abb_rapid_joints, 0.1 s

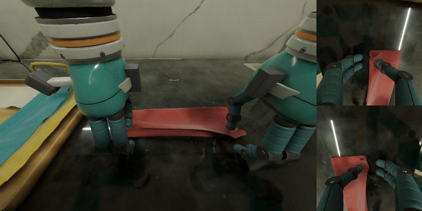R joints 83 61 -90 134 74 -74 -89, 304 -156 875, 5 0 -100, -100 -3 -5, 30, tips 0 -24 145, 12 23 147, -12 23 147. L joints 103 42 -106 124 -97 59 105, 312 64 874, 3 -1 -100, 100 3 3, 30, tips 0 24 146, 12 -23 147, -12 -23 147. Torso joints 489. Base. Head 0 42. Camera 192 0 1053, 74 0 -67, 0 -100 0
T_ROB_R: MoveAbsJ [83.2,60.9,-89.5,134.3,73.7,-73.8,-88.6], vmax, fine, tool0;
T_ROB_R: g_MoveTo 30.3;
T_ROB_R: Set_thumb [0.0,-24.2,145.4];
T_ROB_R: Set_index [11.5,23.4,146.9];
T_ROB_R: Set_middle [-11.5,23.0,146.5];
T_ROB_L: MoveAbsJ [103.4,41.7,-105.5,124.1,-97.2,59.3,105.1], vmax, fine, tool0;
T_ROB_L: g_MoveTo 30.1;
T_ROB_L: Set_thumb [0.0,24.1,145.6];
T_ROB_L: Set_index [11.5,-23.0,146.6];
T_ROB_L: Set_middle [-11.5,-23.3,146.5];
Set_torso [488.6];
Set_base [0.0,0.0,0.0];
Set_head [0.0,42.1];

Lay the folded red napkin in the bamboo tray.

T_ROB_R: MoveAbsJ [84.1,61.4,-88.8,133.8,76.5,-74.1,-89.9], vmax, fine, tool0;
T_ROB_R: Set_thumb [0.0,-23.9,145.3];
T_ROB_R: Set_index [11.5,23.9,147.0];
T_ROB_L: MoveAbsJ [104.1,42.2,-104.7,124.1,-95.2,59.7,103.5], vmax, fine, tool0;
T_ROB_L: g_MoveTo 30.9;
T_ROB_L: Set_thumb [0.0,24.7,145.5];
T_ROB_L: Set_index [11.5,-23.7,146.7];
T_ROB_L: Set_middle [-11.5,-24.0,146.6];
Set_base [0.0,0.2,0.0];
